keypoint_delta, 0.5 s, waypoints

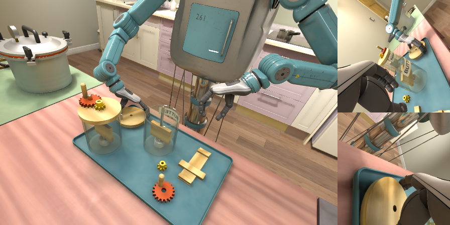R -111 513 621, 2 95 -30, 100 0 8, 96, tips 16 -32 110, 21 116 117, 4 115 121. L 177 343 462, -21 96 -20, 97 18 -14, 36, tips 15 -22 124, 21 -73 125, 4 -73 125. Base. Camera 532, 6 60 80, 99 -11 0

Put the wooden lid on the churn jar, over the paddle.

R499496500502501500502499500t501522512i499480507m500488502 L501501500480496503519504498t500491498i500508499m500505500 B500501500
